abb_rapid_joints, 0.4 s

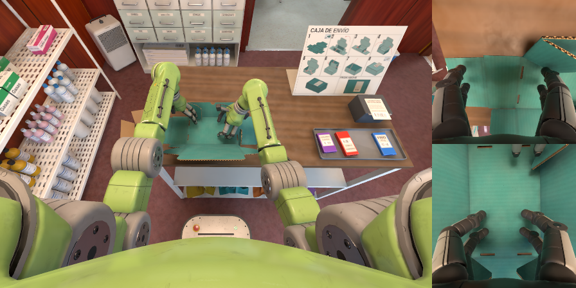R joints -8 -4 59 43 62 -116 49, 530 -31 26, 0 40 -92, 100 0 0, 60, tips 18 -38 147, 18 38 147, -18 37 147, -18 -38 147. L joints -4 5 74 14 37 -112 130, 571 167 38, 1 0 -100, 0 -100 0, 126, tips 18 73 147, 18 -74 147, -18 -74 147, -18 74 146. Torso joints 714. Base. Head 0 63. Camera 91 1 721, 46 0 -89, 0 -100 0
T_ROB_R: MoveAbsJ [-8.1,-3.6,59.3,42.7,62.2,-115.8,49.2], vmax, fine, tool0;
T_ROB_R: g_MoveTo 59.6;
T_ROB_R: Set_thumb [18.5,-38.1,146.6];
T_ROB_R: Set_index [18.4,37.6,146.5];
T_ROB_R: Set_middle [-18.4,37.2,146.7];
T_ROB_R: Set_ring [-18.4,-37.9,146.7];
T_ROB_L: MoveAbsJ [-3.6,4.7,73.8,13.6,36.6,-112.1,130.2], vmax, fine, tool0;
T_ROB_L: g_MoveTo 126.1;
T_ROB_L: Set_thumb [18.0,72.9,147.2];
T_ROB_L: Set_index [18.4,-74.2,146.7];
T_ROB_L: Set_middle [-18.4,-73.7,146.5];
T_ROB_L: Set_ring [-18.4,73.8,146.3];
Set_torso [713.6];
Set_base [0.0,0.0,0.0];
Set_head [0.0,62.9];

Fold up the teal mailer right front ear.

T_ROB_R: MoveAbsJ [-7.9,-3.7,57.3,42.9,61.3,-113.6,47.3], vmax, fine, tool0;
T_ROB_R: Set_thumb [18.5,-38.7,146.6];
T_ROB_R: Set_index [18.4,37.6,146.6];
T_ROB_R: Set_middle [-18.4,47.2,147.8];
T_ROB_R: Set_ring [-18.4,-35.3,148.6];
T_ROB_L: MoveAbsJ [-5.4,8.1,70.1,12.5,35.6,-110.3,131.0], vmax, fine, tool0;
T_ROB_L: Set_thumb [19.0,74.7,146.3];
T_ROB_L: Set_index [18.4,-73.5,146.5];
T_ROB_L: Set_middle [-18.4,-73.6,146.6];
T_ROB_L: Set_ring [-18.4,73.6,146.3];
Set_torso [712.6];
Set_base [0.2,-0.1,0.0];
